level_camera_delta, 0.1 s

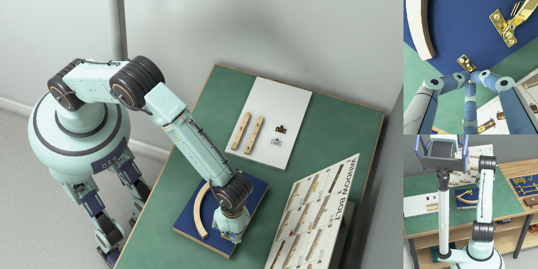R 50 1481 660, 0 100 0, 99 0 -15, 0, tips 0 -9 146, 7 4 146, -7 3 145. Base. Camera 1550, -2 83 56, 100 2 0

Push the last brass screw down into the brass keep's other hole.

R500503500500500500500t500501500i498499499m502498499
